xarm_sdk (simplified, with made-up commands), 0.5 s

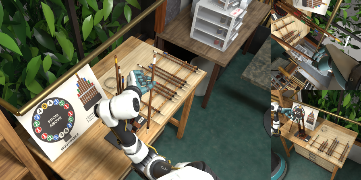R 346 -442 433, -29 -92 -27, 94 -22 -24, 4, tips 16 37 124, 24 56 126, 7 56 126, -10 43 56, -22 42 51. Base. Camera 9 102 1136, 39 -52 -76, -80 -60 0
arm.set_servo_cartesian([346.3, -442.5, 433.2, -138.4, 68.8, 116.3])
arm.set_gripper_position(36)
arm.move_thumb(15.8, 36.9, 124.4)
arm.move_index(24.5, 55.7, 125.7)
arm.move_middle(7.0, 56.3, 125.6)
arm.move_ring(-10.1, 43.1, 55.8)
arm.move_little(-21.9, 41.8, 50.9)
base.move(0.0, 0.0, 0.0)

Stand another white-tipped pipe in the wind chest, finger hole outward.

arm.set_servo_cartesian([347.0, -443.6, 432.6, -138.5, 68.7, 116.2])
arm.set_gripper_position(0)
arm.move_thumb(18.3, 51.9, 119.4)
arm.move_index(22.6, 47.9, 122.9)
arm.move_middle(6.1, 50.6, 122.9)
arm.move_ring(-10.2, 43.4, 55.7)
arm.move_little(-21.2, 40.9, 51.8)
base.move(2.3, 30.7, -0.8)
